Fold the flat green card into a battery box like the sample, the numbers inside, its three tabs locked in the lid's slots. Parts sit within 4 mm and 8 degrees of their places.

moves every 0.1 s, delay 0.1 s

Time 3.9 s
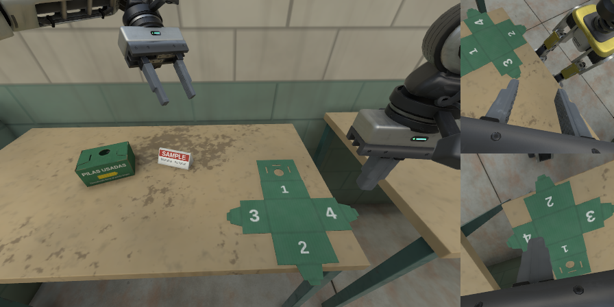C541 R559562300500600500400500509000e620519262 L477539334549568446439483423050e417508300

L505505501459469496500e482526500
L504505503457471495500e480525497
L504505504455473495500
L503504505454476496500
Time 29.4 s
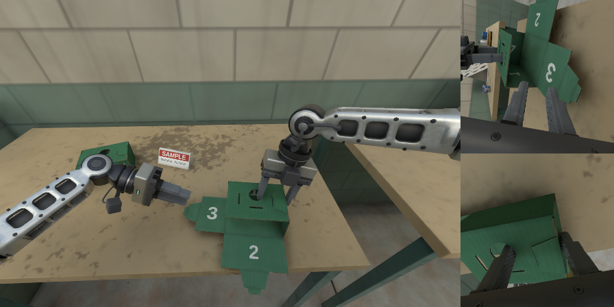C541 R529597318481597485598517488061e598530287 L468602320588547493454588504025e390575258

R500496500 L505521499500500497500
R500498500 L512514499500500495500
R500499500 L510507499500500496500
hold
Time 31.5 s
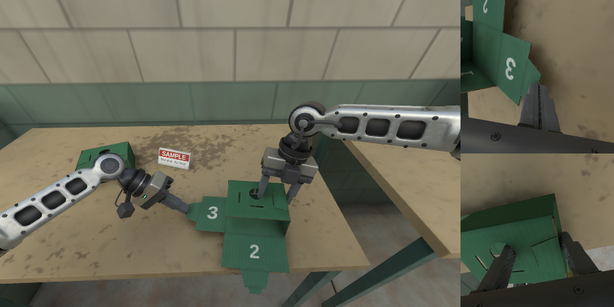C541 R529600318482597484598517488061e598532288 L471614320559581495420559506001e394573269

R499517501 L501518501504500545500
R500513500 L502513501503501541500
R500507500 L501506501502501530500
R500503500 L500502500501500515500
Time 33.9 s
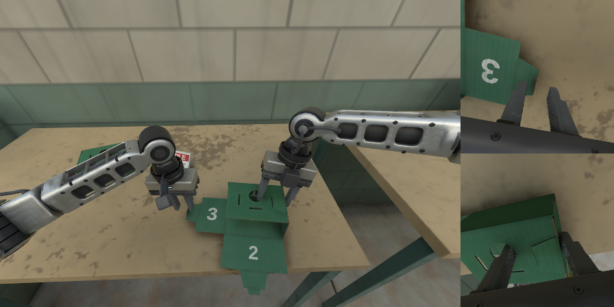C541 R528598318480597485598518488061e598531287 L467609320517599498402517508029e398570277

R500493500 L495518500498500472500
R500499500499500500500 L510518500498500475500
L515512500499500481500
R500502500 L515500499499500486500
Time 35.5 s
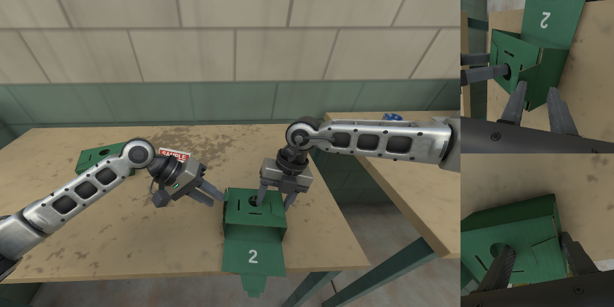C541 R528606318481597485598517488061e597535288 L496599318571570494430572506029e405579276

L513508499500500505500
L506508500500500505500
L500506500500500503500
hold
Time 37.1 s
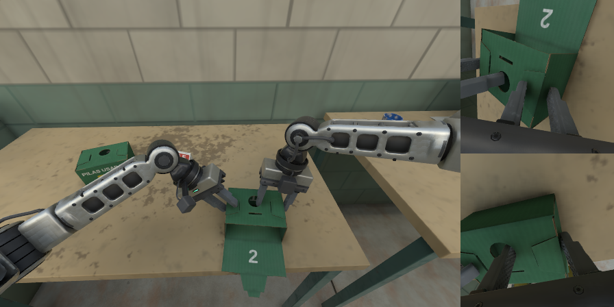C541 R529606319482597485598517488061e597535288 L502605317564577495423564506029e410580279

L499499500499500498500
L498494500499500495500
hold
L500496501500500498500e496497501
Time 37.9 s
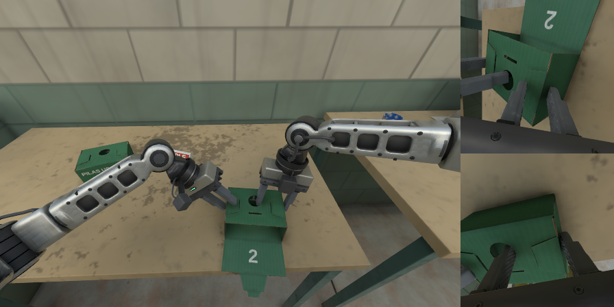C541 R529606318482597485598517488061e597535288 L501603317567574495427568506029e408579278

R499491499500506500500 L484485501500499500500
R499481499500513500500e506487497 L479483502500498499500
R498480500500523500500e509484494 L474487502500495497500
R496485500500531501500 L472494502500491496500
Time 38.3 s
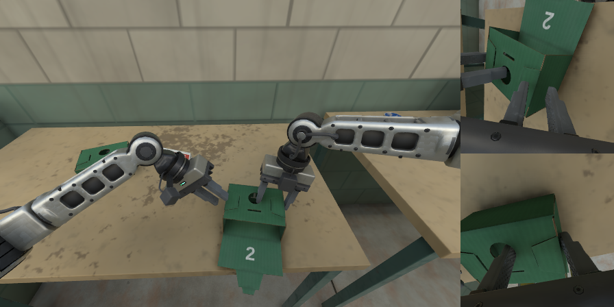C541 R528602318480597487596517479061e598533287 L495597318568573496427568505025e403576277

R494491499500534500500 L471498503500489496500
R493494499500534500500 L470499503501489495500
R492496500500534500500 L470501502501489494500
R491497501500535500500 L471503502501489493500
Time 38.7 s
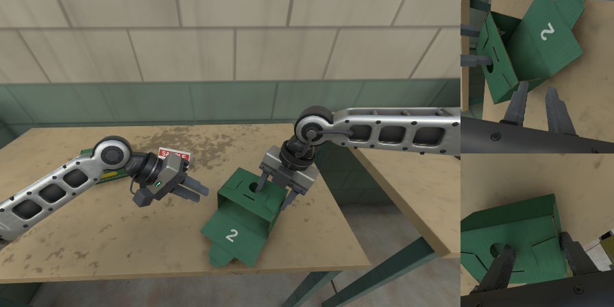C541 R526597318476597499572517433061e601528285 L481595319573568508432573494025e389571263

R489497502500535500500 L474508501501491493500
R487497503500534500500 L476514499501494491500
R489498503500528500500 L480519498501497490500
R492498502500520500500 L484521498502499490500
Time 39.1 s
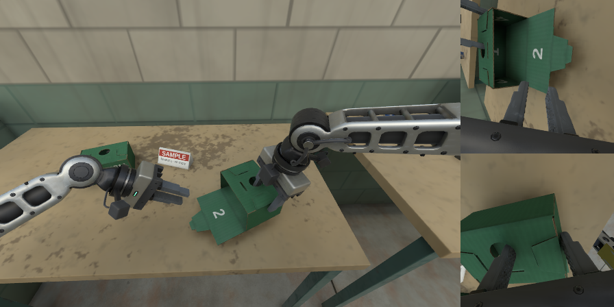C541 R521596319479597511531517407061e598526287 L470599319579558518443581487025e382567251

R496499501500511501500 L495520499503500491500
L504518500502500492500
R500500500500501500500 L511514502501500493500
L513510502501501495500
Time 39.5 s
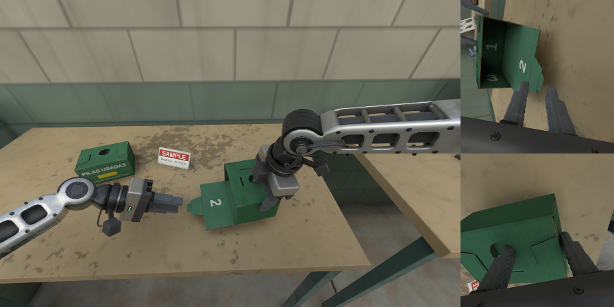C541 R519596319480597514518518403061e597526288 L469607319586547520454588489025e386574246

L512507502501501496500
L508505502
L505502501500500499500
hold
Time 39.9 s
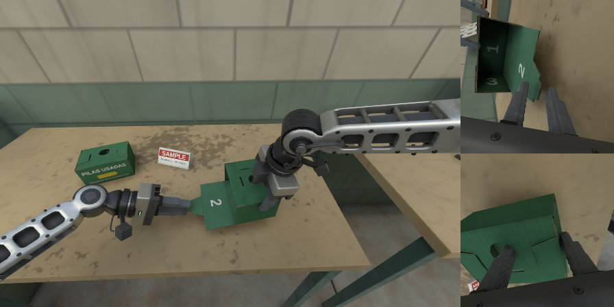C541 R520596319480597514518517403061e597525288 L473610320588543519458591491025e389578247

hold
hold
L500500500501499500475
L500500500501499502500
R500502500 L500502500498500513500
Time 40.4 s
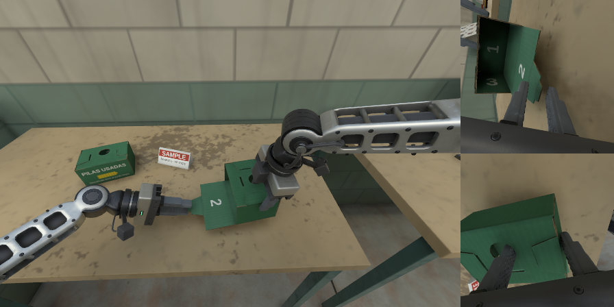C541 R520596319480597514518517403061e597526288 L473610320588542520459591491002e389578247

R500505500 L501504500494501525500
R500510501 L502509500491500535500
R500514501e497504502 L501515499490500542500
R499517501500500501500 L501519500489500546500
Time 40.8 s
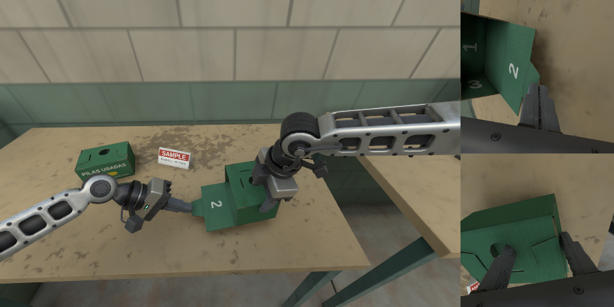C541 R520599319481597514518517403061e595527289 L474613320565575515427566484001e390572262

R500518501 L501519501489500546500
R500515501 L501515501490500543500
R500510500 L501509500491500537500
R500505500 L501504500495500522500
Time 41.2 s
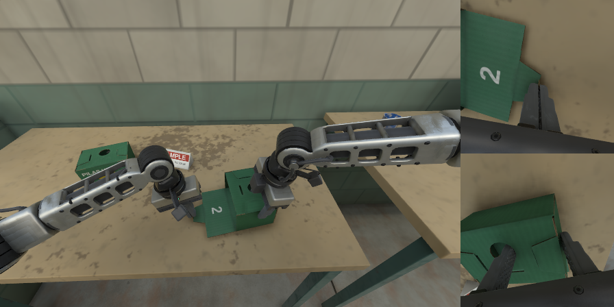C541 R519606319481597513518517403061e595530289 L474620320506600502403506478001e412576285

L500502499498500508500
hold
R500501500499500501500
hold
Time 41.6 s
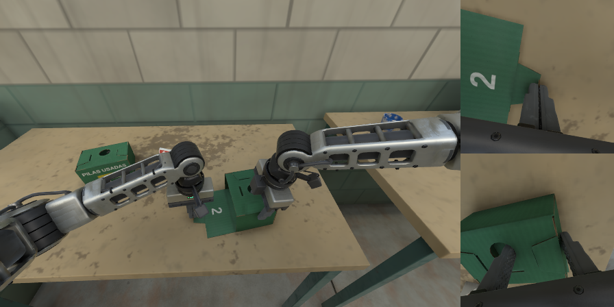C541 R520606320481597513518517403061e595531289 L474621320493600499403493478001e415576287

hold
hold
L500501500500500499528
L501501500500500497500
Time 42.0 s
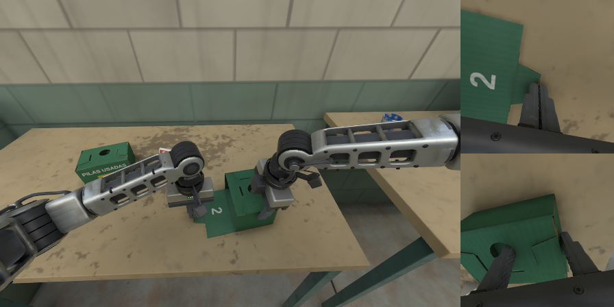C541 R520606320480597513518517403061e595531289 L474621320493600499403493478012e415576287

R500501500500500500500 L507500502501500495500
L513500504501500494500
L514500504501500494500
R498501499 L512502503501500494500
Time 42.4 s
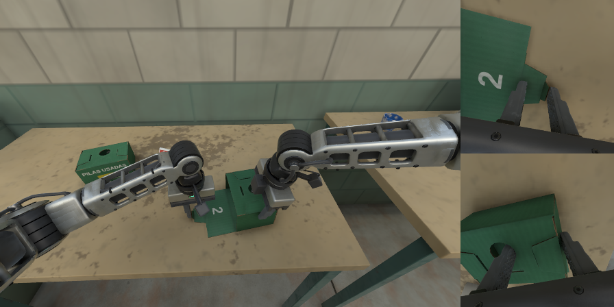C541 R520606320481597513517517403061e595530289 L478620322500600500402500478029e416577287

L508505502501500495500
L505505501
L502504500501500498500
R498500499 L500500500
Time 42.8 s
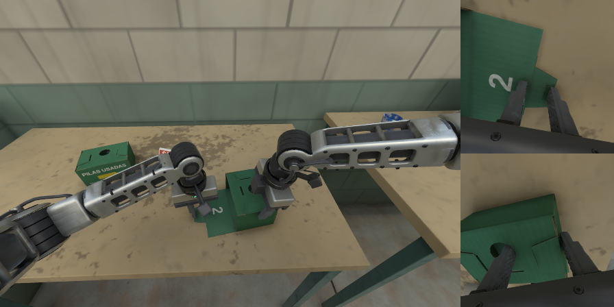C541 R520606320481597513517517403061e595530289 L480621322504600501403504478029e416577286

R498498499 L494491498500500500500
R498493499 L486479497
R499485499 L480470496501500497500
R500479499 L477470494502500492500
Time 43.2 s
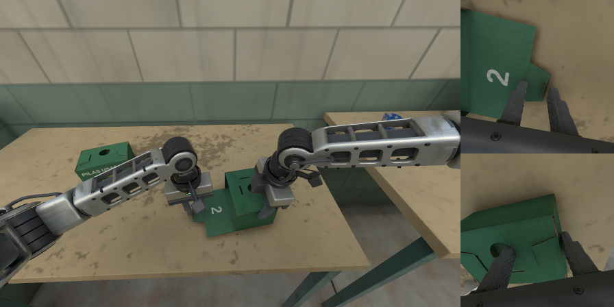C541 R519603319480597513518517403061e595529289 L475614321506600502403506478029e410575285

R500479500 L473487493503500484500
R500482500501500500500 L473505493505500477500
R500490500 L486516497506500473500
L503518501507501473500
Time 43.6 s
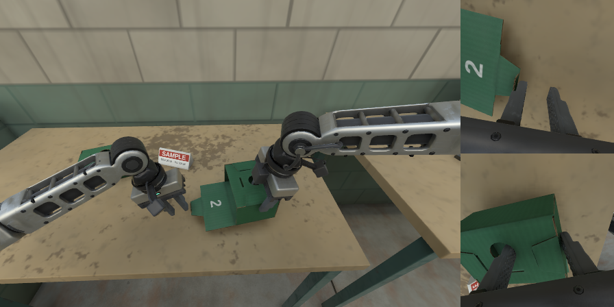C541 R520596319480597514518517403061e597526288 L466613318535593508409536479029e392571268

L513514504506500478500
L515506505504500484500
R500503500 L513493504503500488500
R500506500 L511482502502500490500
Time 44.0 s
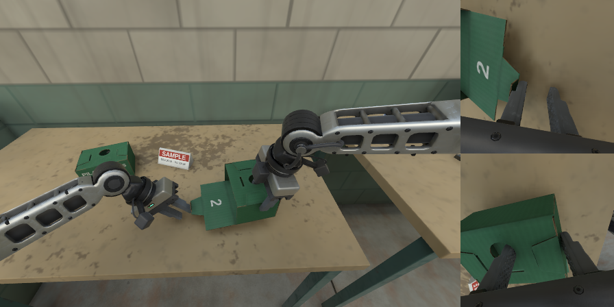C541 R520596319480597514518517403061e597526288 L471616320557581513421558483028e389573261

R498510499 L512477502502500491500
R498513499 L516477503501500492500
R498516499499500501500 L522479504501500494500
R499516500 L528481506501500495500
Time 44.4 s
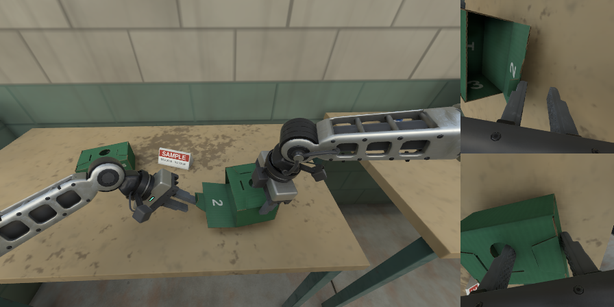C541 R520602319480597514517517403061e596529288 L477606321567573516429569484028e390574262

R499513500 L532484507501500496500
R500510500e496501502 L535486508500500497500
R500506500e496498502 L536489508
R500503500e498500501 L534492508
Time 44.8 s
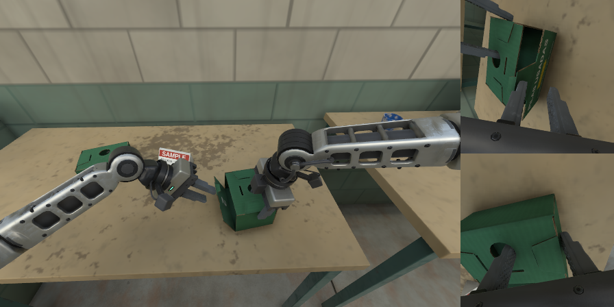C541 R520606319480597513517517403061e595530289 L490601324570570516432572485029e397578268

R500501500 L529498507500500501500
R500501500 L524503506500500502500
L516507504499500504500
L509509502499500505500
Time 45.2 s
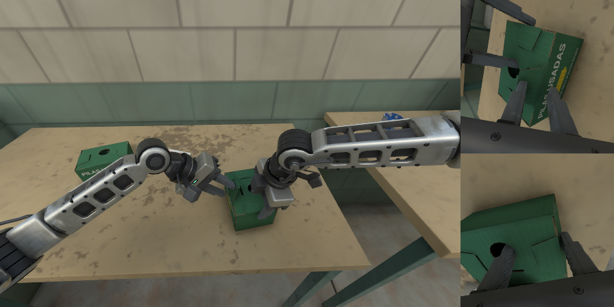C541 R520606319480597513517517403061e595530289 L501600327568571515430570484028e407581276

L503507500499500504500
L499504499
R500501500500500500500 L498502500
hold
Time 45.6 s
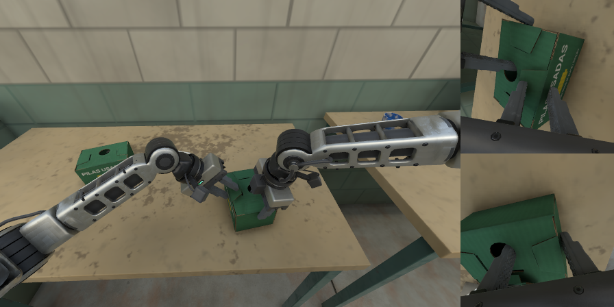C541 R519606319481597513518516403061e595530289 L502602327565574515428567484029e410581278

hold
hold
L500504500
L502507500
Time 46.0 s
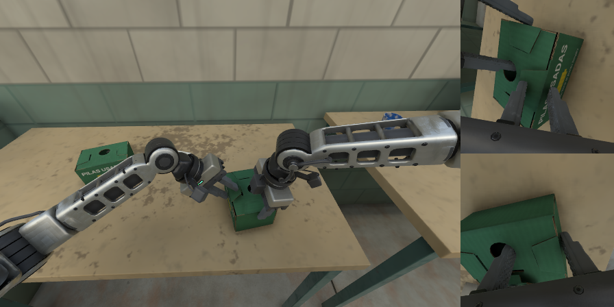C541 R519606319481597513518516403061e595530289 L502602327565574515428567484029e410581278

L503506501
L504505501500500500500
L503507501500500501500
L501510500499500503500
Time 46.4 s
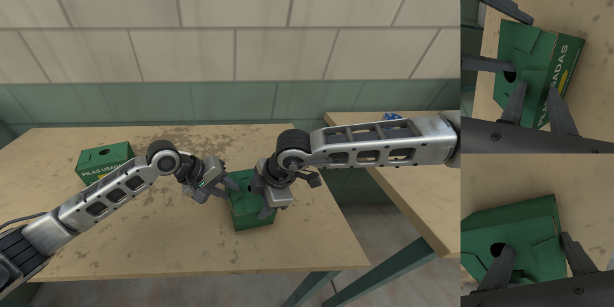C541 R520606320481597513517516403061e595530290 L503603327566573515428568484029e411582278

L501511500
L501510500
L500505500500500500500
L499501500500500497500
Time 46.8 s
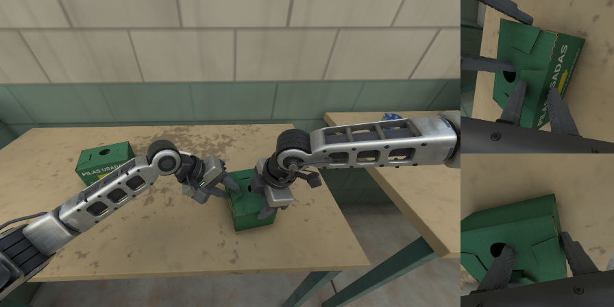C541 R520606320481597513517516403061e595530290 L503603328566574515428568484030e411582279

L499500500
hold
hold
hold
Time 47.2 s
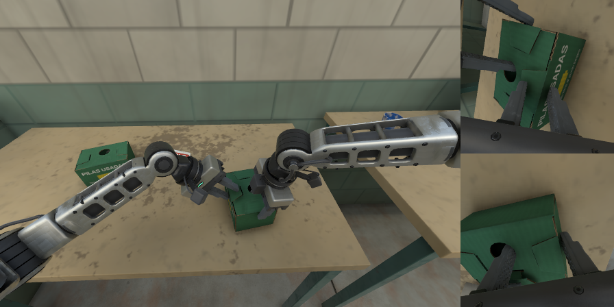C541 R520606319481597513517516403061e595530289 L503603327568572515430570484029e410582277

hold
hold
hold
hold
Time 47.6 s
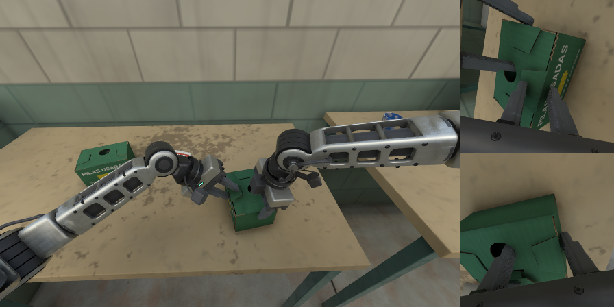C541 R520606319481597513517516403061e595530289 L503603327568572515430569484029e410582277

L501501500
L501503500
L502503501
L503503501
L502506501
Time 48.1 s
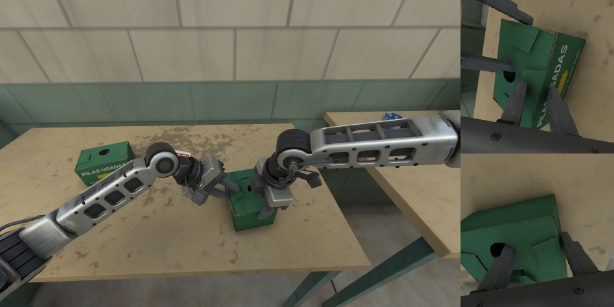C541 R520606319481597513517516403061e595530289 L503604327568572515430569484029e411583277

L501510500500500499500
L501509500
L501506500
L500500500500499500500
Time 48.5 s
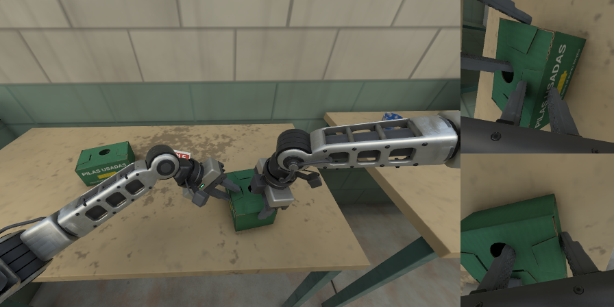C541 R520606320481597513517516403061e595530290 L504605328569571515431571485029e410583276

L500494499
L500492500500500500500
hold
hold
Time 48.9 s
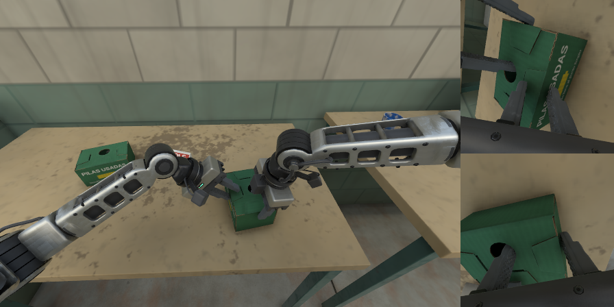C541 R520606319481597513517517403061e595530289 L503603327569571516431571484029e410583277

hold
R500501500500499501511 L494492498
L487483497
L479473495
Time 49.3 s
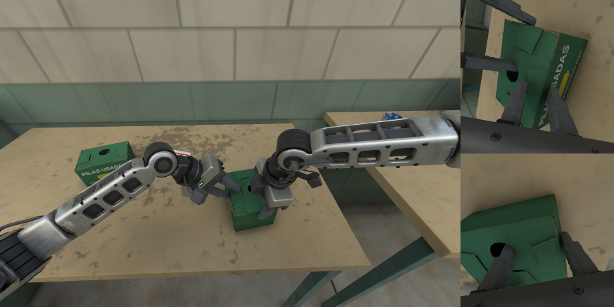C541 R520606319481597513518516403071e595530289 L502600327569571516431571484029e408581276

R500498500 L474466494
R502487499 L471463493
R507475496 L471464494
R517464488 L476470495
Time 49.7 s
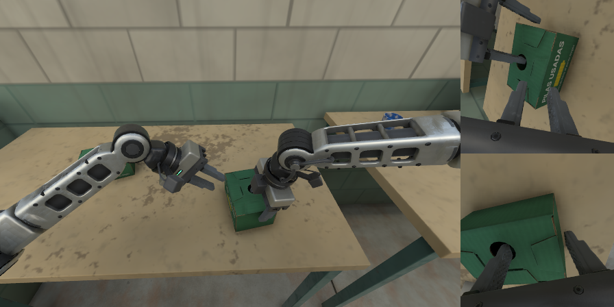C541 R520602319480597513518517403072e597527288 L491586324569571516431571484029e398573275

R526458480 L483478496
R532456475 L492488497
R533458474
R528466478
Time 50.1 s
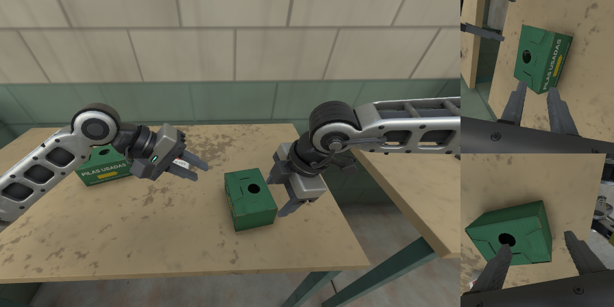C541 R531585310480597513518517403072e611519275 L484578323569571516431571484029e395570274

R520476484e518489476
R511488492
hold
hold
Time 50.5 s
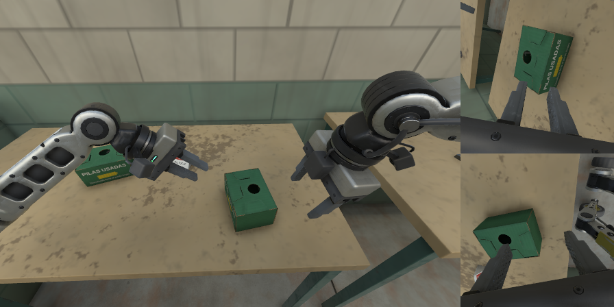C541 R539576305480597513518517403072e615517269 L485578323569571516431571484029e395570274

hold
hold
hold
hold
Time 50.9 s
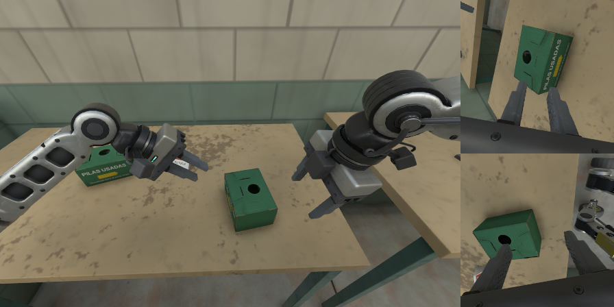C541 R539577305480597513518517403072e615517269 L485578323569571516431571484029e395570274

hold
hold
hold
hold
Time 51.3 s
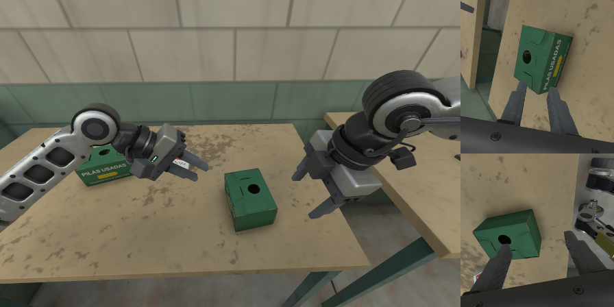C541 R539577305480597513518517403072e615517269 L485578323569571516431571484029e395570274

hold
hold
hold
hold
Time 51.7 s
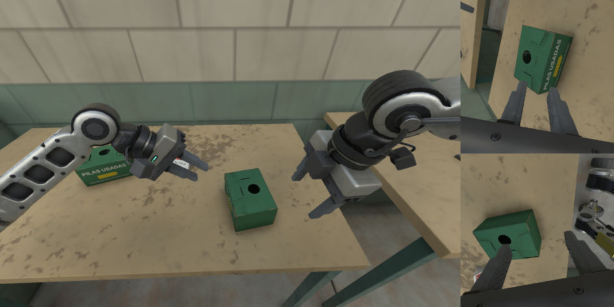C541 R539577305480597513518517403072e615517269 L485578323569571516431571484029e395570274

done
